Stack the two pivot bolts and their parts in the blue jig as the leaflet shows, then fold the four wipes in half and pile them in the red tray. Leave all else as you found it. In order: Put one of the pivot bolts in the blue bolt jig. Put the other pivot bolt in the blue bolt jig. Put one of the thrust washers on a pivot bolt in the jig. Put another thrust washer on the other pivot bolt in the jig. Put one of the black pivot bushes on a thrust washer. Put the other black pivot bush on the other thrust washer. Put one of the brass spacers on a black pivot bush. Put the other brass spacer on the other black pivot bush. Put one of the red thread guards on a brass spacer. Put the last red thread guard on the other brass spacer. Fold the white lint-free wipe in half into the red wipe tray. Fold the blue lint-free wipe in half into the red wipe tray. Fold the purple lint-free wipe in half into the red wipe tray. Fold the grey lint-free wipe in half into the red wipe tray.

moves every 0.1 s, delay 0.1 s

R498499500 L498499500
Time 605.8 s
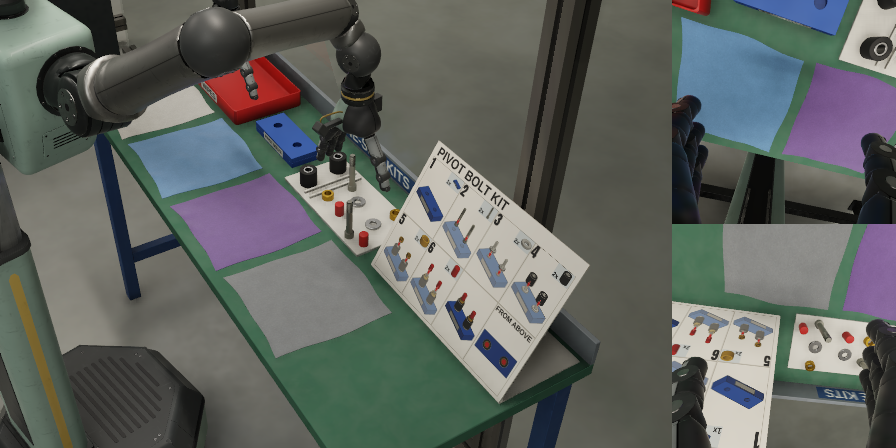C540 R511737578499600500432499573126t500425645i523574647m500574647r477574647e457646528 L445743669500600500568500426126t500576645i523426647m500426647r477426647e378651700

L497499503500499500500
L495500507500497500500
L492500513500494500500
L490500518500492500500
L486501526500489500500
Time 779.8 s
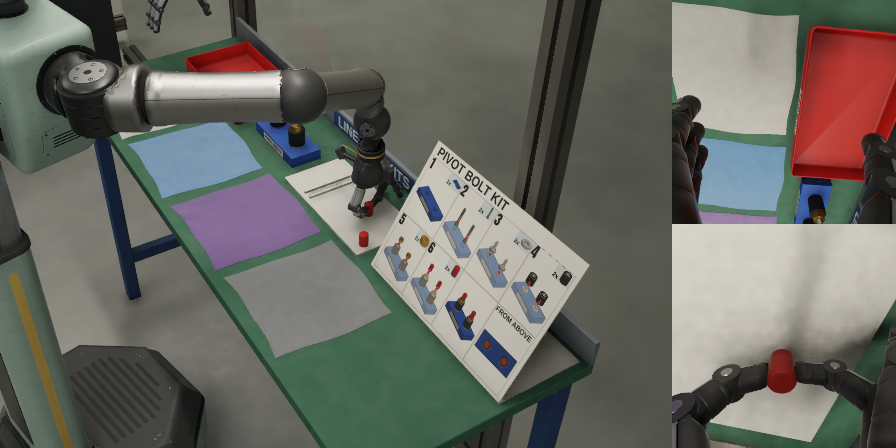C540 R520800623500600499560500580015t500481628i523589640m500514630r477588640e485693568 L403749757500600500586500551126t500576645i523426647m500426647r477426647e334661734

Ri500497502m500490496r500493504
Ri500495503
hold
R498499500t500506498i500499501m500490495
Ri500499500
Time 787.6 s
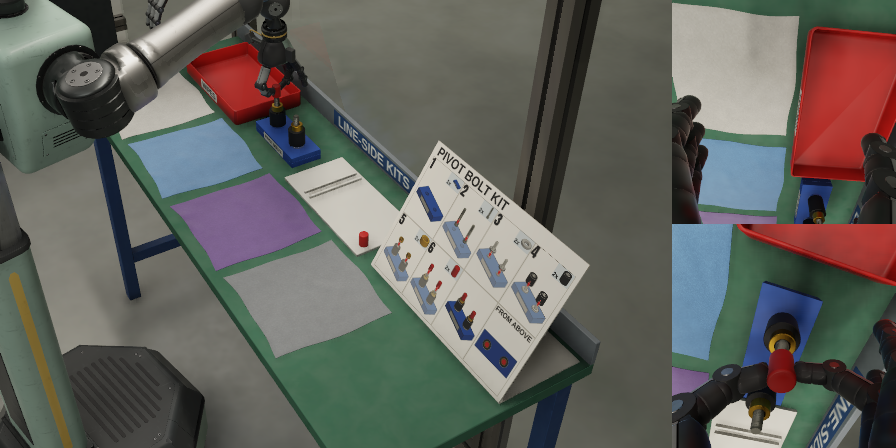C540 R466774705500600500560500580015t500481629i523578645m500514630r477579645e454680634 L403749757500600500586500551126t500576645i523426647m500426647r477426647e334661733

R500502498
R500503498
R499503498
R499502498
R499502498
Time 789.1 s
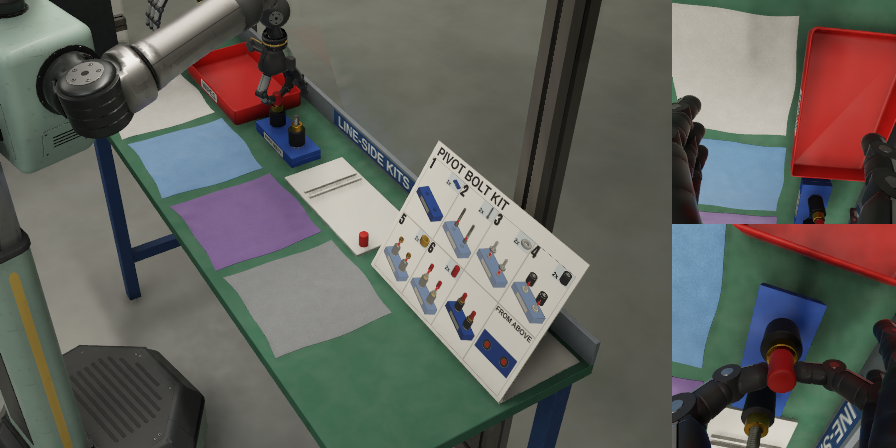C540 R466779705500600500560501580015t500481629i523578645m500514630r477579645e454683634 L403749757500600500586500551126t500576645i523426647m500426647r477426647e334661733

R500502498
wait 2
R500502498
hold
R500499498
hold
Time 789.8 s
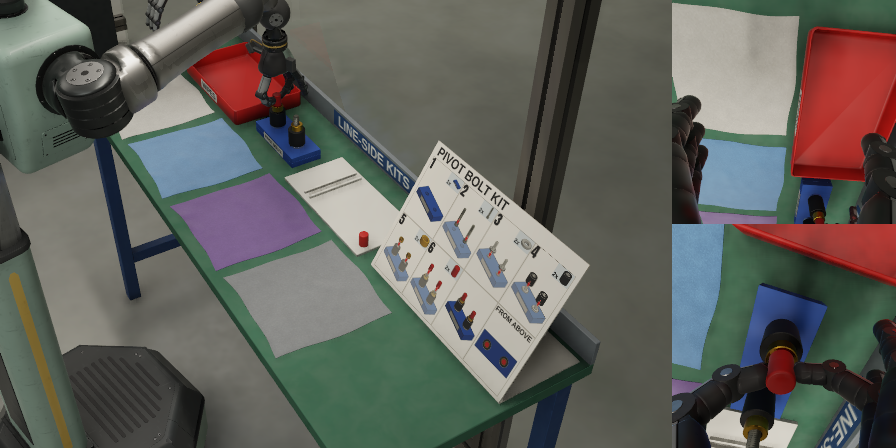C540 R466780705500600500560500580015t500481629i523578645m500514630r477579645e454684635 L403749757500600500586500551126t500576645i523426647m500426647r477426647e334661733

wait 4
Rt500504499m500493496
Rt500501500m500498499
Rt500499500m500500501
Rm500501500
R499500498t500499500
Rt500499500m500501500
Rt500496500m500503500
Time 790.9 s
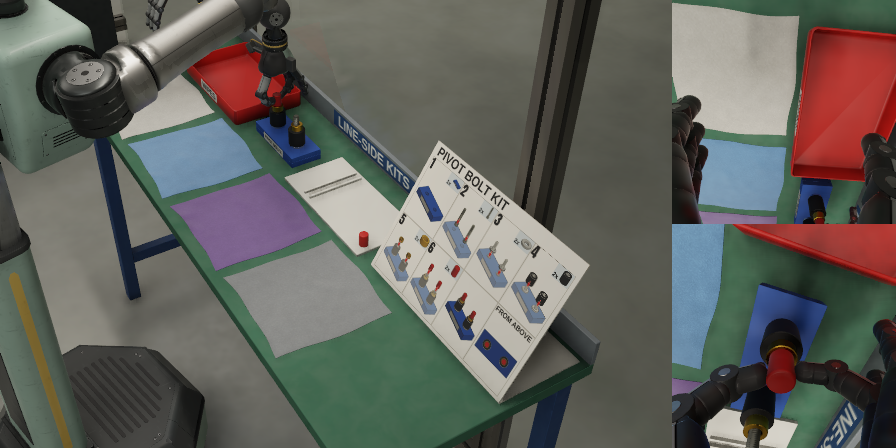C540 R466780705500600500560500580018t500479629i523578645m500515630r477579645e454684634 L403749757500600500586500551126t500576645i523426647m500426647r477426647e334661733

Rt500492500i500509495m500509500r500509495
Ri500514492m500509500r500514492
Rt500497500i500514492m500506500r500517489
Ri500513491r500512491
Rt500501500i500511492r500510492
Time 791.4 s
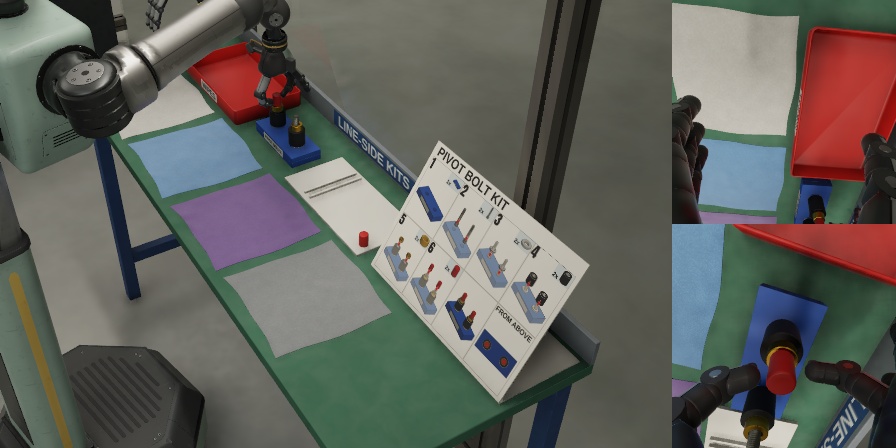C540 R466780705500600500560500580034t500473629i523590639m500524630r477592638e454684634 L403749757500600500586500551126t500576645i523426647m500426647r477426647e334661733

Ri500509493
hold
Rr500502498
hold
hold
R500494498
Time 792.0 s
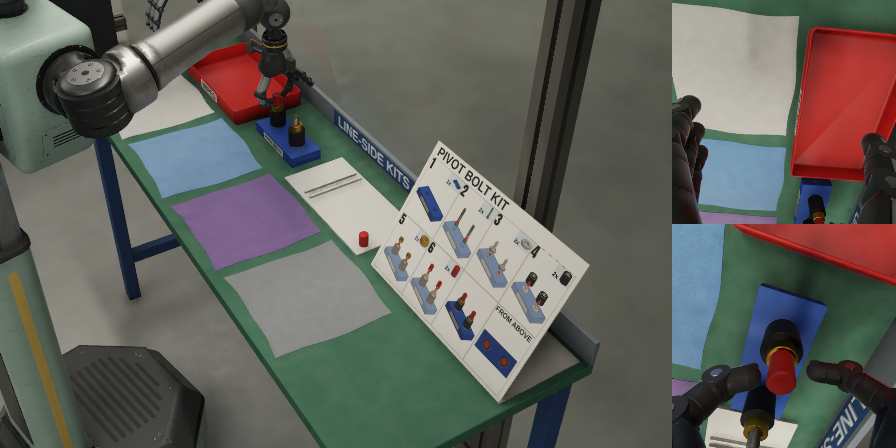C540 R466780705500600500560500580033t500474629i523602630m500524630r477602629e454684634 L403749757500600500586500551126t500576645i523426647m500426647r477426647e334661733

R500489498
R500482497
R500477495
R504473488
R509473479
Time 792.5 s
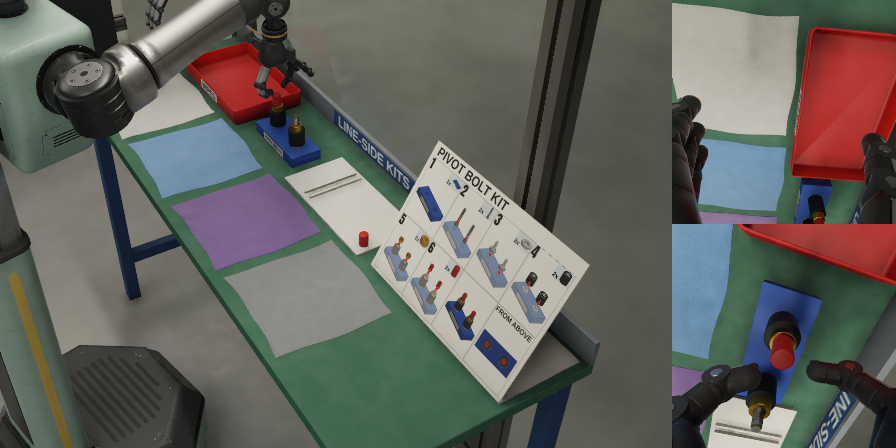C540 R466772704500600500560500580033t500474629i523602630m500525630r477602629e455680633 L403749757500600500586500551126t500576645i523426647m500426647r477426647e334661733

R513484469
R516495463
R518501459e524494467
R518502460
R517501460
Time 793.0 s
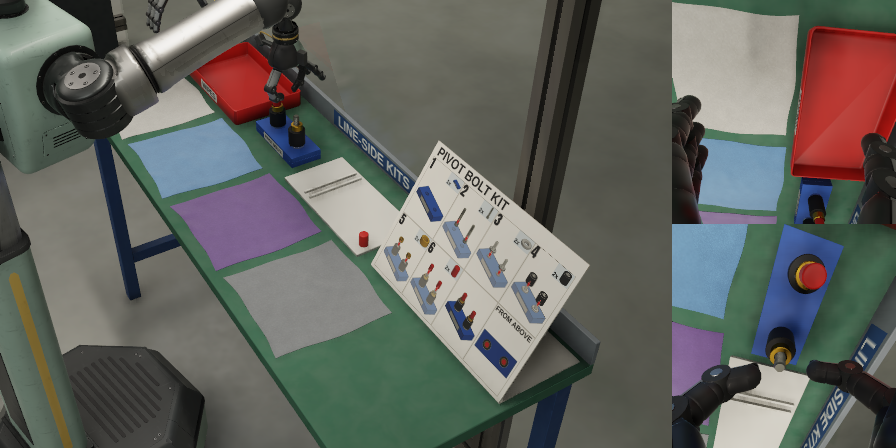C540 R474767687500600500560500580033t500474629i523602630m500525630r477602629e467673617 L403749757500600500586500551126t500576645i523426647m500426647r477426647e334661733

R517501460500501500500
R517501461500503500500
R517501462500504500500e513499469
R517501462500504500500e511499469
R517502461499505500500e510500468
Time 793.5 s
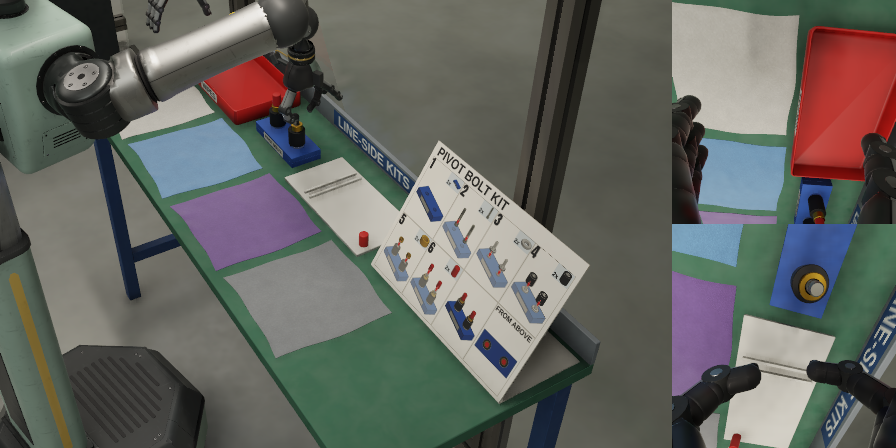C540 R484768666500600500564500577033t500474629i523602630m500525630r477602629e477672597 L403749757500600500586500551126t500576645i523426647m500426647r477426647e334661733

R517502460499505500500e509503468
R518501461500505500500e507502468
R517501461500505500500
R516501462500505500500
R517502461499505500500
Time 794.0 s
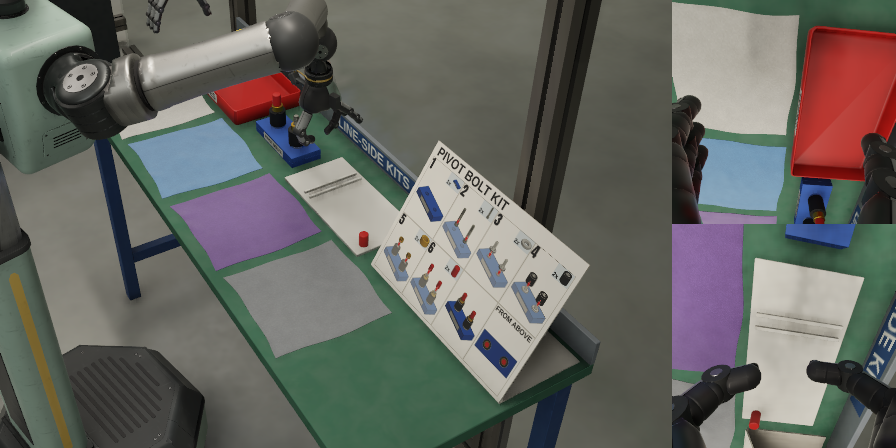C540 R493769646500600500571500571033t500474629i523602630m500525630r477602629e481672578 L403749757500600500586500551126t500576645i523426647m500426647r477426647e334661733

R517501461499505500500
R517501461500505500500e500502470
R517501462500505500500
R517501462500505500500
R517501461500505500500
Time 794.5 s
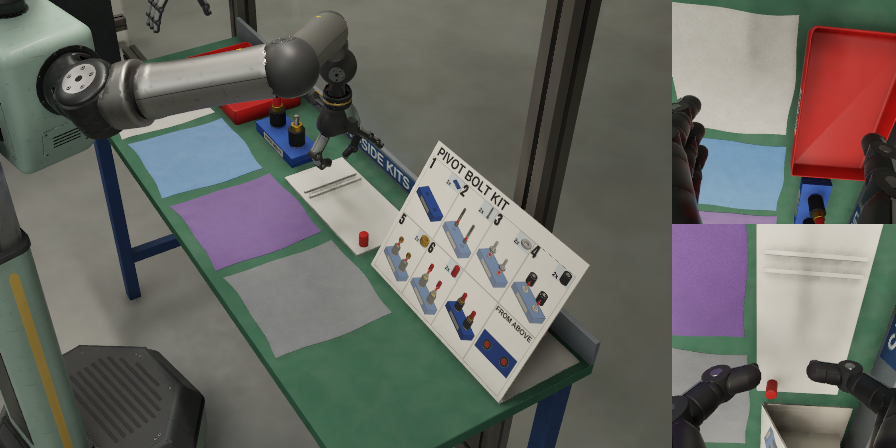C540 R502770627500600500576500565033t500474629i523602630m500525630r477602629e482674560 L403749757500600500586500551126t500576645i523426647m500426647r477426647e334661733

R516502461500505500500
R516501462499505500500
R517502462499505500500e495504479
R516505464500504499500e495504481
R512516471500503499500
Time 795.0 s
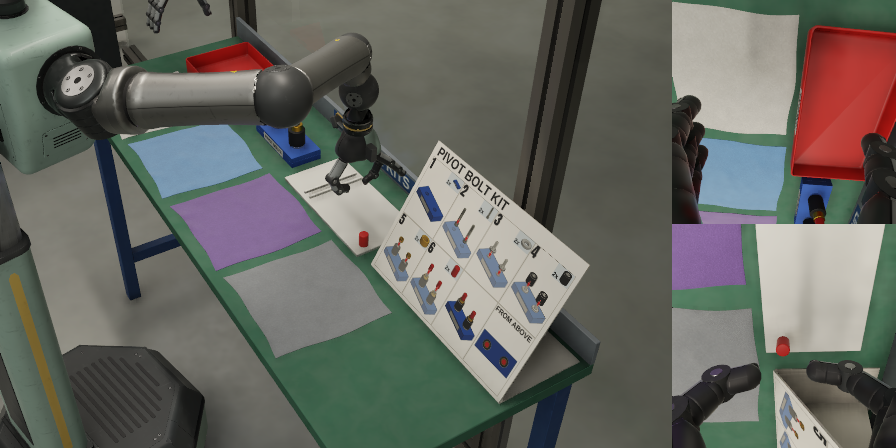C540 R513772604499600500583501556033t500474629i523602630m500525630r477602629e479678544 L403749757500600500586500551126t500576645i523426647m500426647r477426647e334661733

R508527480
R503531490499501500500
R501526497
R499517500
R498511500
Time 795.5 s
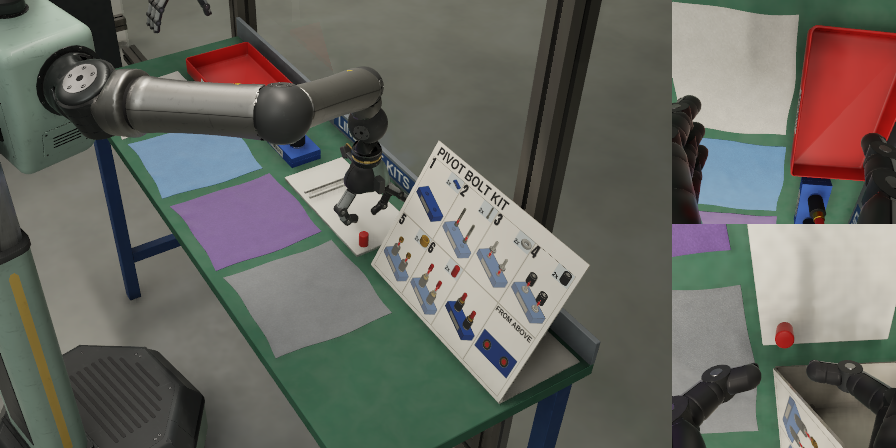C540 R516785597499600499584501554033t500474629i523602630m500525630r477602629e479684540 L403749757500600500586500551126t500576645i523426647m500426647r477426647e334661733

R498504500
hold
hold
R499499500
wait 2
R498499501
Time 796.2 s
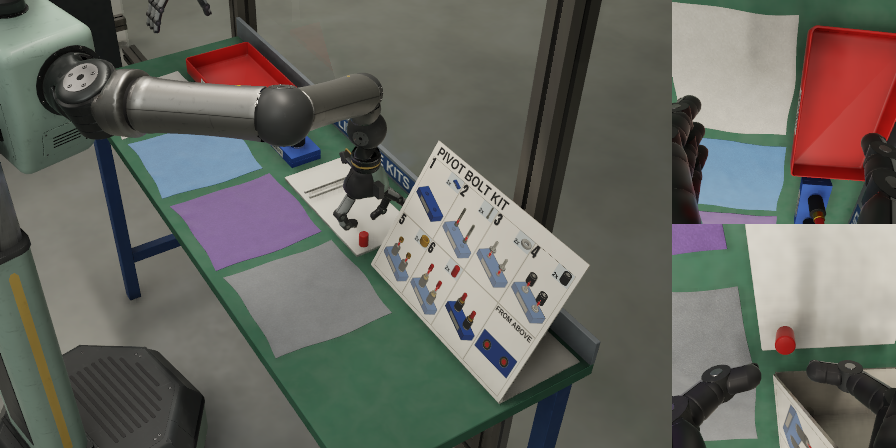C540 R516787597500600500584500554033t500474629i523602630m500525630r477602629e479685540 L403749757500600500586500551126t500576645i523426647m500426647r477426647e334661733

hold
R498498501
hold
hold
hold
R499501500
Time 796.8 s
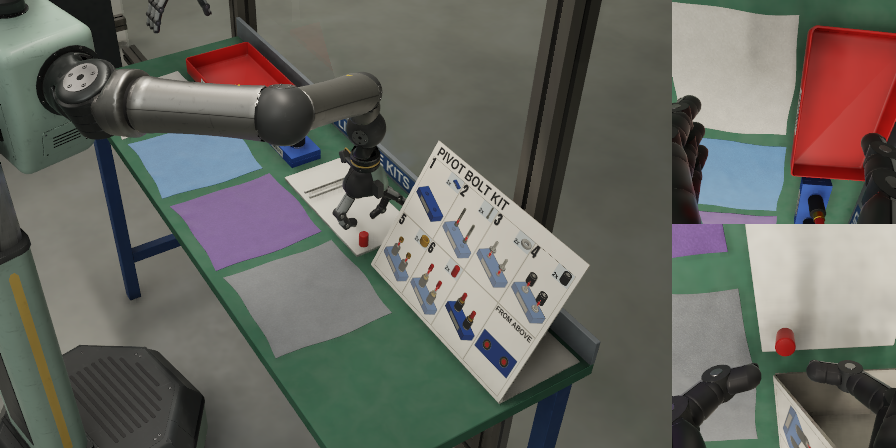C540 R516787598500600500584500554033t500474629i523602630m500525630r477602629e480685541 L403749757500600500586500551126t500576645i523426647m500426647r477426647e334661733

R499502500
R499504500
R500506500e502507504
R500508499e502510503
R500510499e502509503
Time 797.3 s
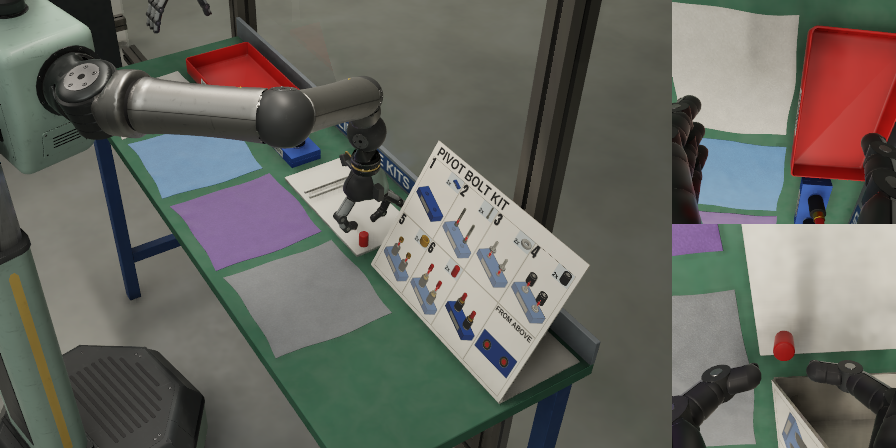C540 R516790598500600500584501554033t500474629i523602630m500525630r477602629e480686541 L403749757500600500586500551126t500576645i523426647m500426647r477426647e334661733

R500511499
R499512500
R499511500
R499511500
R499509500
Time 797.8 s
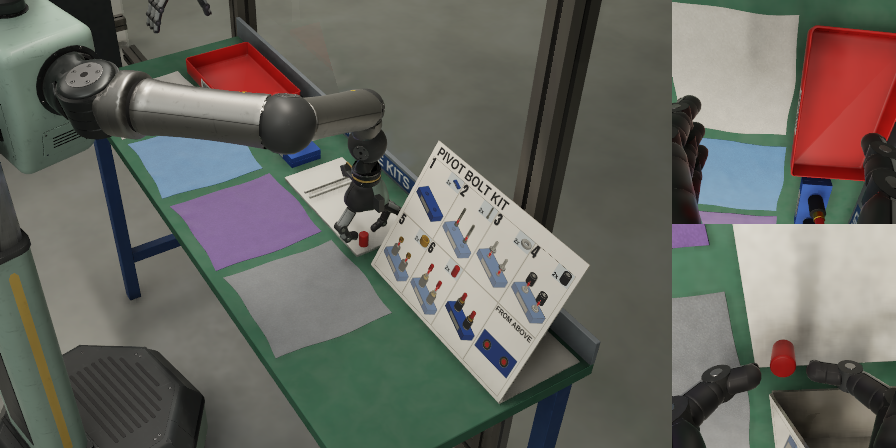C540 R517796598500600500584501554033t500474629i523602630m500525630r477602629e481690542 L403749757500600500586500551126t500576645i523426647m500426647r477426647e334661733

R499507500
R499504500e501508502
R499502500
R499501499
hold
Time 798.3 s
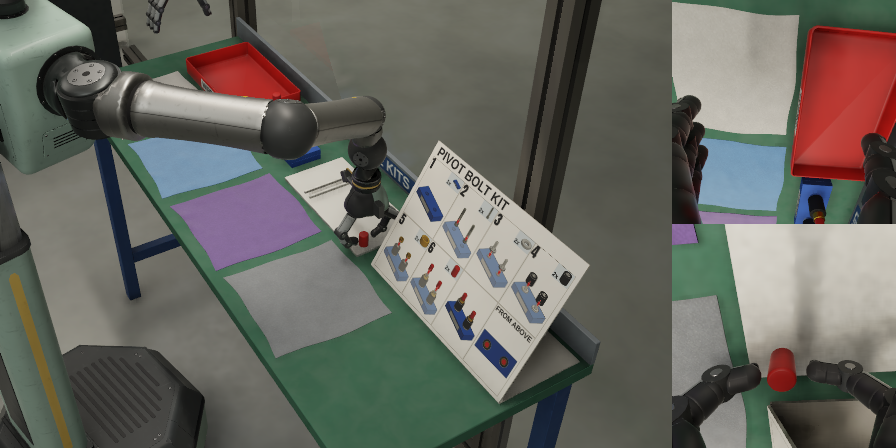C540 R517800598500600500584500554033t500474629i523602630m500525630r477602629e481693543 L403749757500600500586500551126t500576645i523426647m500426647r477426647e334661733

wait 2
Rt500503500m500497500
Rt500505500m500495500
hold
Rm500495500
Rt500503500m500495500
Rm500495500
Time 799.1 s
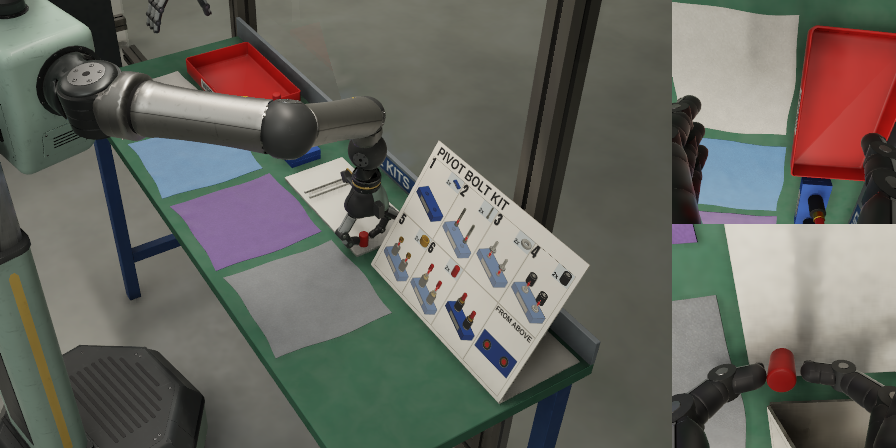C540 R517800598500600500584500554024t500478629i523602630m500520630r477602629e481693543 L403749757500600500586500551126t500576645i523426647m500426647r477426647e334661733

Rt500503500m500495500
Rt500504500m500495500
Rt500501499m500497499r500499501
Rt500503497i500497502m500494496r500496504
Rt500505496i500494505m500491494r500494505
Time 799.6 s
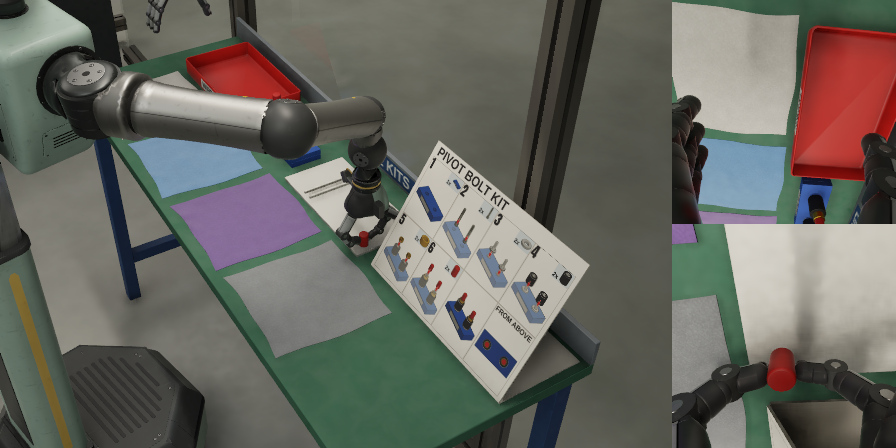C540 R517800598500600500584500554017t500480629i523602630m500515631r477602629e481693543 L403749757500600500586500551126t500576645i523426647m500426647r477426647e334661733

Ri500494505r500494505
Rt500506498i500494505m500490496r500494505
Ri500494505r500494505
Ri500493505r500493505
Ri500494504
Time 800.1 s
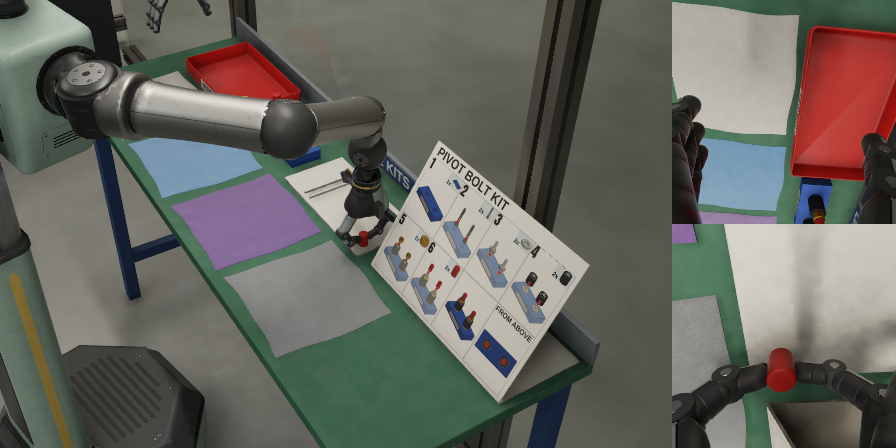C540 R517800598500600500584500554016t500481628i523593637m500514630r477593637e481693543 L403749757500600500586500551126t500576645i523426647m500426647r477426647e334661733

hold
Rt500504499i500496502m500493497r500496502
Rt500502499m500496498r500496502
R498497500
R498493500i500498501r500498501
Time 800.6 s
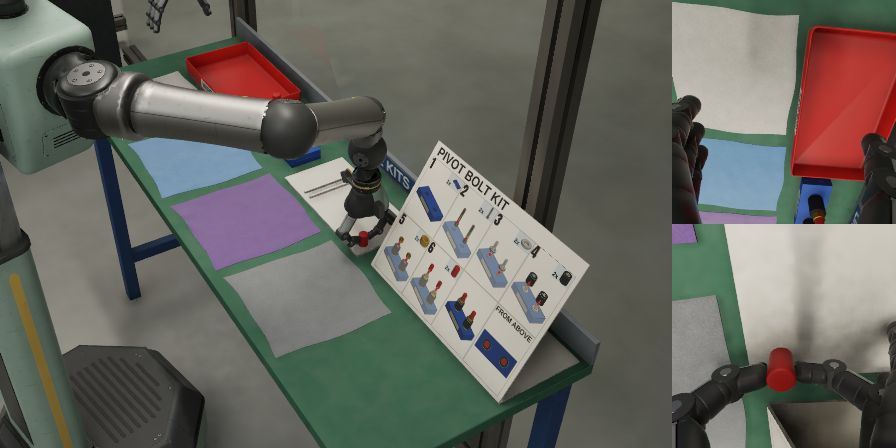C540 R517800598500600500584500554016t500480629i523586641m500514631r477586641e481693543 L403749757500600500586500551126t500576645i523426647m500426647r477426647e334661733

R498487500t500503499r500498501
R498481500
R498474501
R498468502
R497463502
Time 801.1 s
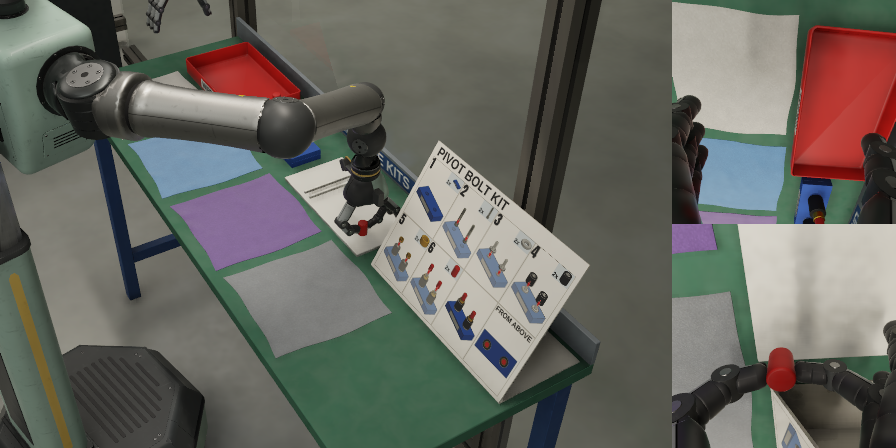C540 R516791598500600500584500554017t500480629i523584642m500514631r477584642e480691540 L403749757500600500586500551126t500576645i523426647m500426647r477426647e334661733

R497463502
R496464505i500499500m500494497
R494465510t500504498i500497501m500493496r500497501e501482509
R491469518t500505498i500496502e502477515
R488476525500499500500i500496502m500493496r500496502e503477521
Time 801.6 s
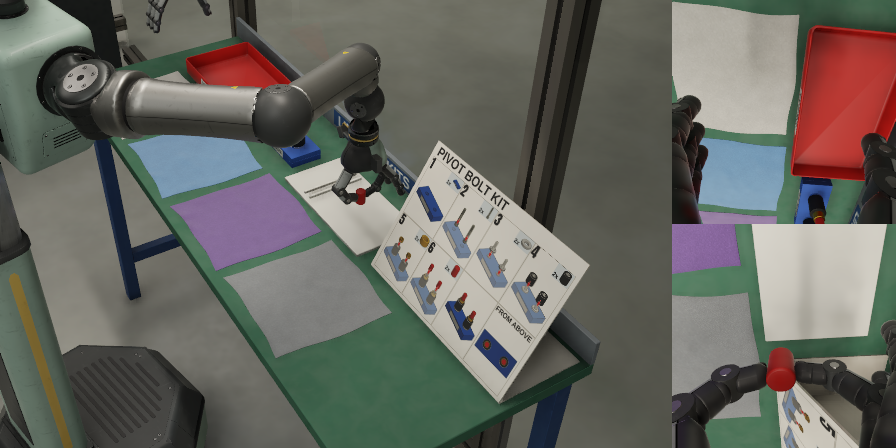C540 R515772602500600500584500554016t500480629i523582643m500514630r477582643e479684539 L403749757500600500586500551126t500576645i523426647m500426647r477426647e334661733

R485485529500497500500e504482525
R485492532500496500500i500498501r500498501e505488527
R485497533500496501500e505492528
R485498534500496501500
R485498534500495500500
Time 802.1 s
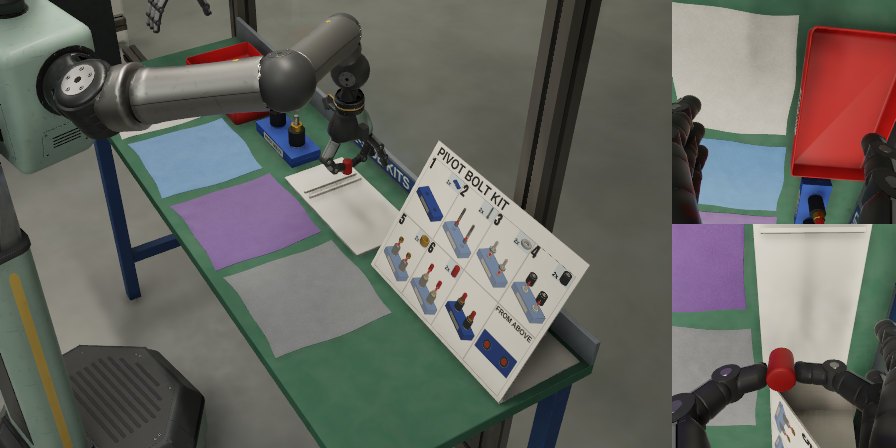C540 R507766618499600500581501559016t500480629i523579645m500514630r477578645e481675551 L403749757500600500586500551126t500576645i523426647m500426647r477426647e334661733

R485498534501495500500
R484499534501496500500t500504498i500499500m500494497r500499500
R485499533500496500500t500503499i500501499m500496498r500501499
R485498533500495500500i500503498r500503499
R485498533501495500500i500505498r500505498e498495533
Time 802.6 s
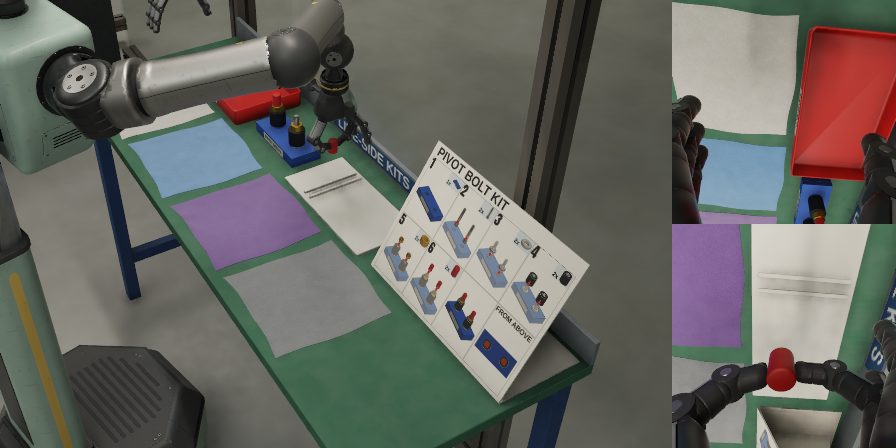C540 R500766637499600499575501566016t500480629i523579644m500514630r477578644e482674567 L403749757500600500586500551126t500576645i523426647m500426647r477426647e334661733

R485498532501496500500
R485498532500496500500
R485499532500496500500
R485499534501495499500i500501499r500502499
R485498533501495499500
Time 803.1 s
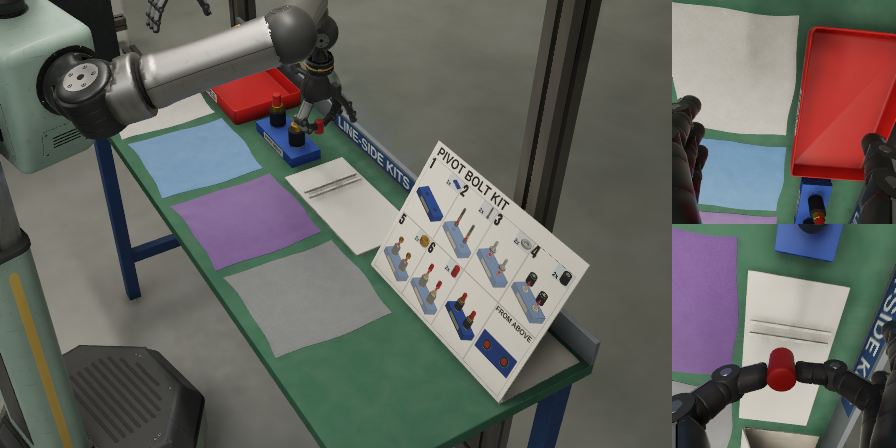C540 R492766655499600500570501572016t500480629i523583643m500514630r477583643e481672583 L403749757500600500586500551126t500576645i523426647m500426647r477426647e334661733

R485498532500496500500
R485499533500496500500e488499537
R485499533501495500500
R487498530501496500500
R489499524500497500500
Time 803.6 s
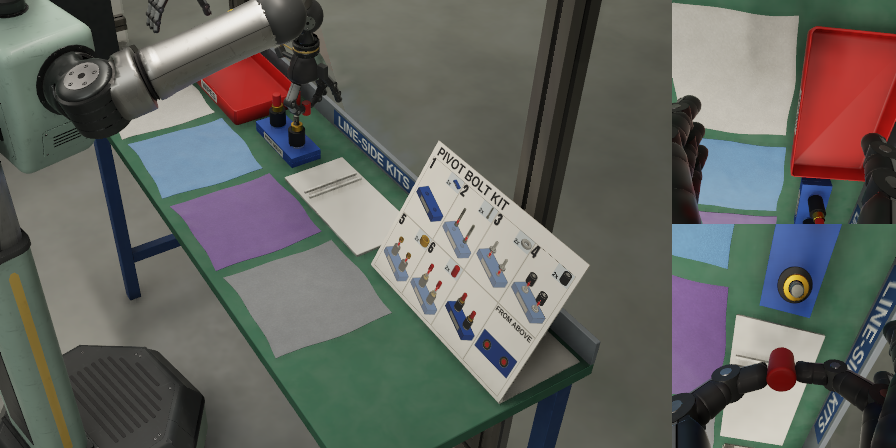C540 R484765673500600500563500578016t500480629i523584642m500514630r477584642e475672601 L403749757500600500586500551126t500576645i523426647m500426647r477426647e334661733

R491499518500497500500
R494499511
R497499505501499500500
R498499501
R499499499
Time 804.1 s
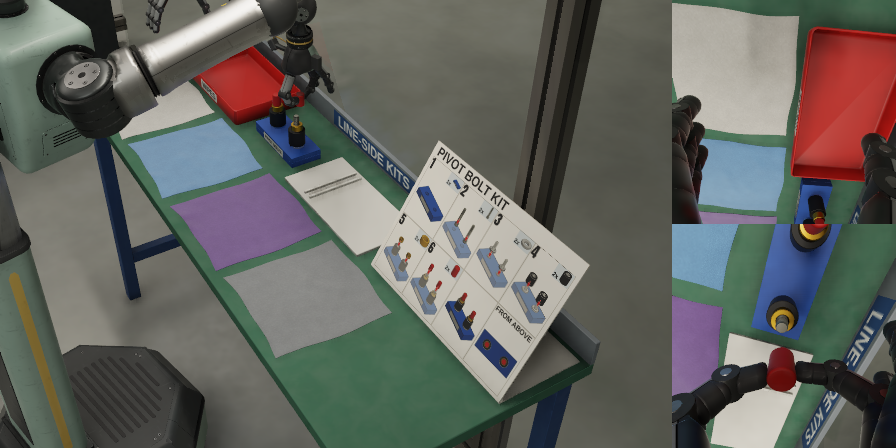C540 R481765681500600500560500580016t500480629i523584642m500514630r477584642e471673610 L403749757500600500586500551126t500576645i523426647m500426647r477426647e334661733

hold
R500499499
R499500499
R498502500
R497505501
R495509503
